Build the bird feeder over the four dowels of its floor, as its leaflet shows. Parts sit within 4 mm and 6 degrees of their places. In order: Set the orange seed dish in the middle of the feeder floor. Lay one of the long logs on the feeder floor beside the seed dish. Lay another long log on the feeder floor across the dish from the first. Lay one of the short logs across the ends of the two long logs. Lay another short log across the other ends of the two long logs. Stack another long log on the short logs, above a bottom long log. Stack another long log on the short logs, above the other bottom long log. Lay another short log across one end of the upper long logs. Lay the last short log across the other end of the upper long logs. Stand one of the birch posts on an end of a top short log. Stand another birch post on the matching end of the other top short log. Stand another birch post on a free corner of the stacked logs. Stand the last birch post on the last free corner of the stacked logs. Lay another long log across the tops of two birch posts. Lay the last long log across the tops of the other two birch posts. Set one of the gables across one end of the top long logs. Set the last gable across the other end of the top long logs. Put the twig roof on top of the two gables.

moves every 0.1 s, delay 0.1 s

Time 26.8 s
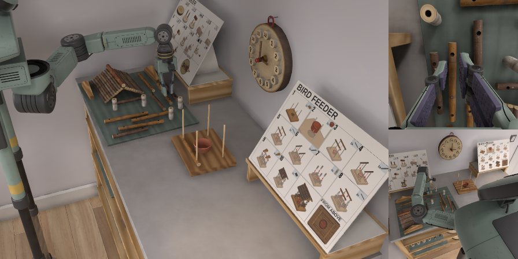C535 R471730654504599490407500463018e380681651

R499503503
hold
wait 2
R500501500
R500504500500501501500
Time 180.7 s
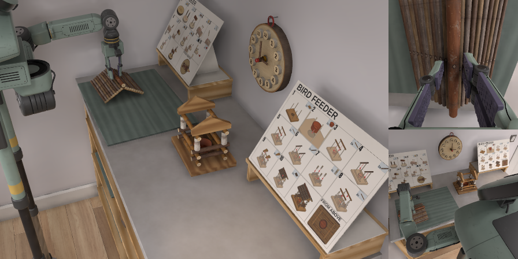C535 R412722679499600501411500454026e330671644

R500500500
hold
hold
hold
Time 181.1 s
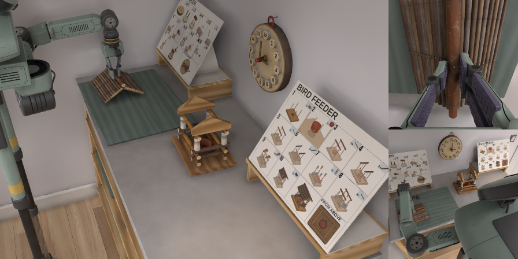C535 R412722679500600500411500454017e329671643

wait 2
R501492499
R503483496
R510471488
R517465480500501500500
R524466471
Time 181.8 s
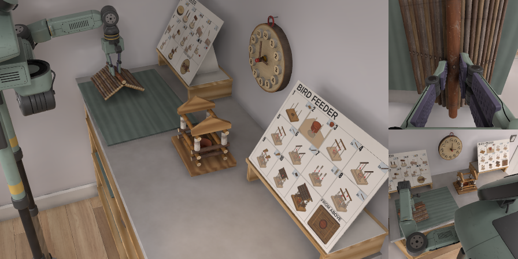C535 R414716676500600501412500453017e331668643

R529471464500501500500
R530476462500501500500
R531476462499502500500
R532476461
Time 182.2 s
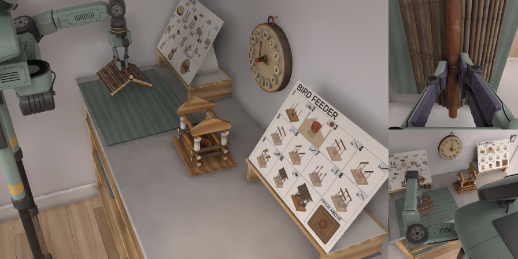C535 R425704663500600501411500455017e338660644

R532476462
R531477463500501500500
R531476463
R532476462500502499500
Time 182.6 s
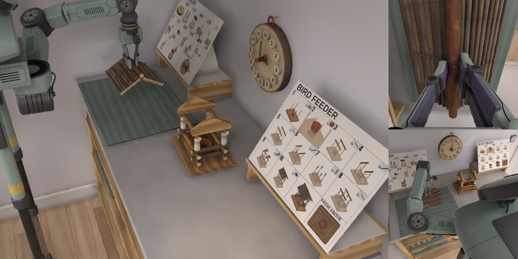C535 R439694647499600501410500456017e351653645

R531476462
R531476461
R531476461500501500500
R531476462500502500500
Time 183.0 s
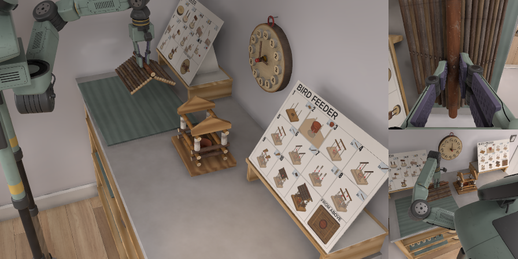C535 R452684631500600501409500458017e365645643

R531476463e542494492
R532476462e544496490
R532477461500501500500e543491485
R533479460500502500500e540486479
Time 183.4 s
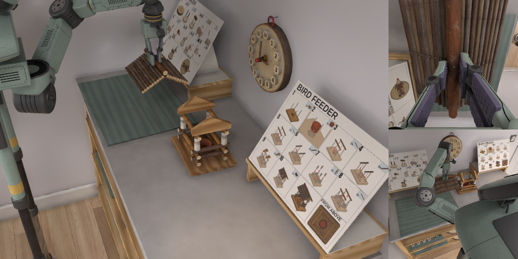C535 R465674615500600501409500459017e383641639

R533483459e540489478
R534493459500502499500e545503482
R534502460e544508483
R535508458
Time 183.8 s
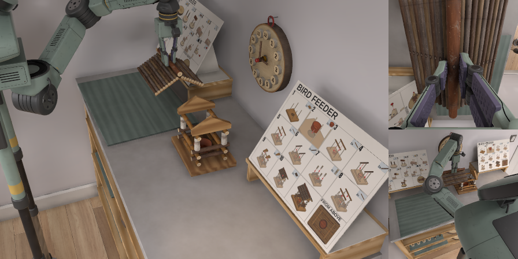C535 R479667598499600501408500462017e401637631

R534510458500501499500
R533512458500502499500
R533514460
R529515465
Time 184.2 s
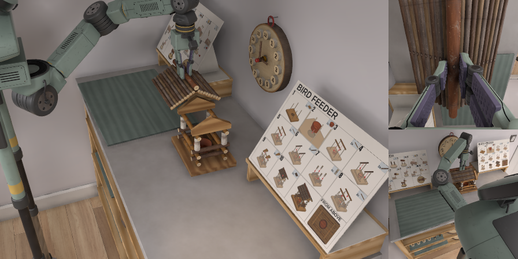C535 R493671581499600501407500463017e418639621

R525515470500501499500
R520513476
R517511481
R512509486499501500500
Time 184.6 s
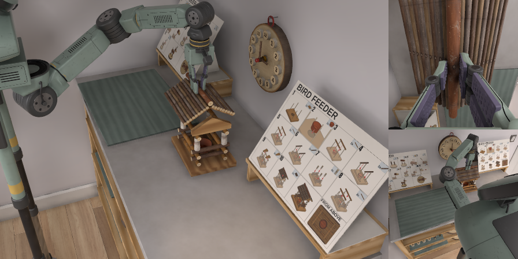C535 R504677568500600501406500465017e429642611

R507506491
R504502496
R501500499
hold
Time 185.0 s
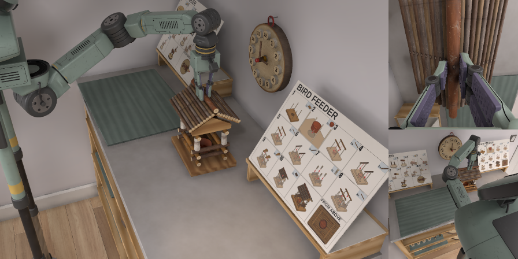C535 R508680563500600500406500465017e433644607

hold
R500503500
R500507499501500500500
R500509500
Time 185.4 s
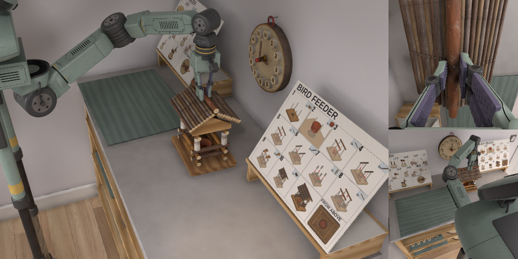C535 R508681563500600500406500465017e433644608

R500509500
R500508500
R500507500
hold
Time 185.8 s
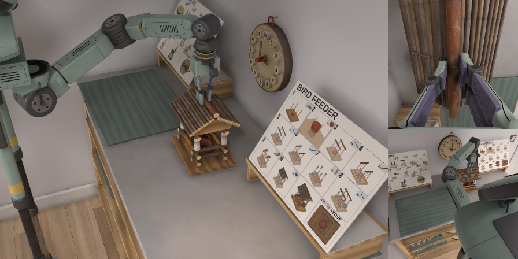C535 R508685563500600501406500465017e433646609

hold
hold
R500501500500500500510
hold
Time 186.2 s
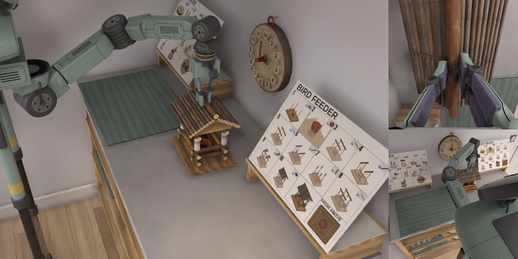C535 R508686563500600501406500465017e433646609

hold
hold
hold
hold
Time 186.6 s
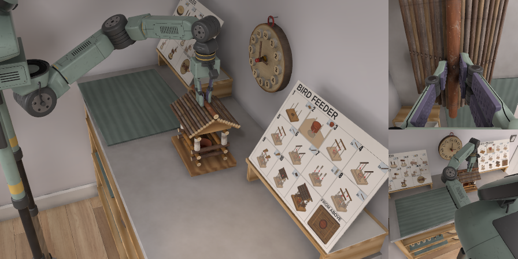C535 R508686563500600501406500465018e433646609

hold
hold
R500498499
R500491499
R499482500
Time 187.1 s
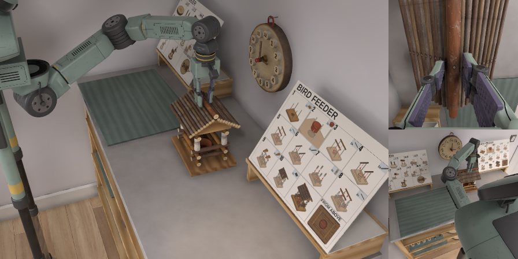C535 R508686563500600501406500465027e433646609

R498467500
R494457500
R479461500
R462473500500500500540
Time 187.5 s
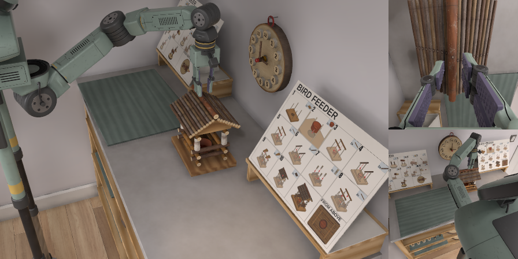C535 R507674563500600501406500465027e432641605

R450487501500500500540
R447497500500500500540e474502532
R452502500500500501540e479508528
R461503501e482505521
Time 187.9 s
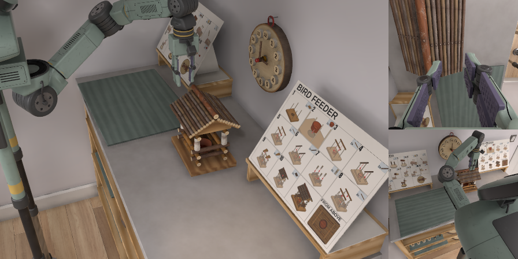C535 R488666563501600501406501466039e422637615

R472502501e486501514
R482502500
hold
R498501500
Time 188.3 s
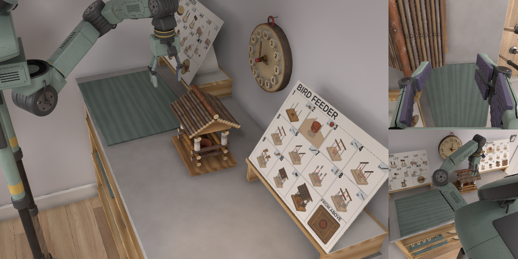C535 R476667563501600501406501466072e415638622

hold
hold
hold
hold
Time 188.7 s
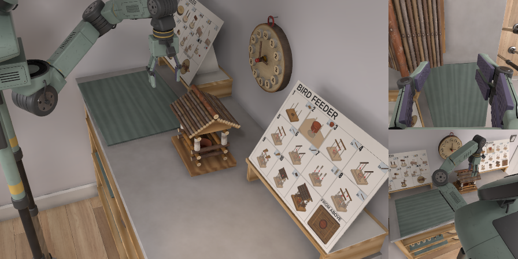C535 R475667563500600501406500466072e415638622

hold
hold
hold
hold
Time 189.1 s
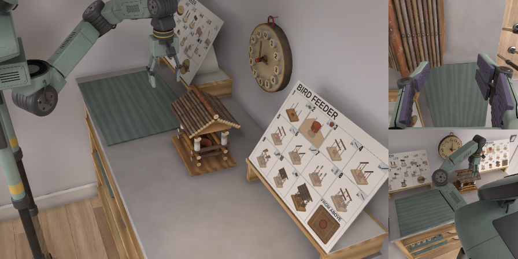C535 R475667563500600501406500466072e415638622

hold
hold
hold
hold
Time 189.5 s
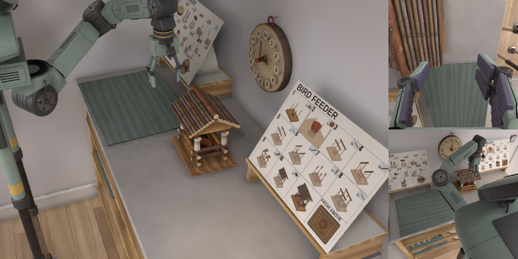C535 R475667563500600501406500466072e415638622

done
